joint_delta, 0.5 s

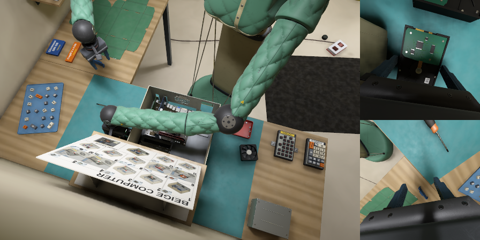R joints 53 73 -70 120 72 -81 -36, 607 -424 204, 0 0 -100, 99 -14 0, 69. L joints 57 5 -81 69 45 -81 83, 831 -161 32, 20 7 -98, 32 -95 0, 110. Torso joints 915. Base. Camera 901 297 1138, -28 -23 -93, -60 80 -1

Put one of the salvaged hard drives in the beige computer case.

L492496499483493515493500 B500500500
